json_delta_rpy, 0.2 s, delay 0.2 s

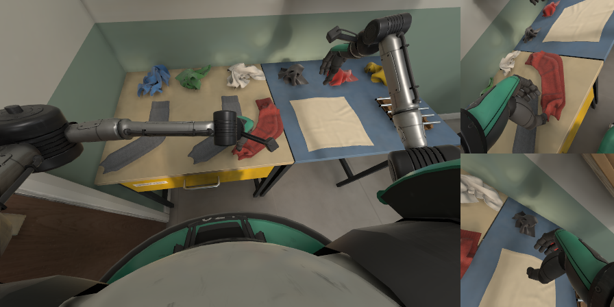R 581 -436 948, 0 0 -100, 97 -25 0, 44, tips 16 17 124, 21 76 125, 4 76 125, -13 76 122, -28 78 109. L 381 -95 866, 0 -1 -100, -86 51 -1, 43, tips 15 -18 124, 21 -76 125, 4 -76 125, -13 -76 122, -28 -79 109. Base. Head -8 57. Camera 103 -9 1320, 46 -7 -88, -13 -99 1

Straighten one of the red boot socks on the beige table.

{"left": {"position": {"x": -1.5, "y": 20.4, "z": -0.5}, "rotation": {"roll": -0.1, "pitch": 0.0, "yaw": 2.0}}, "base": {"forward": 4.3, "left": -6.6, "turn_left": -2.2}}
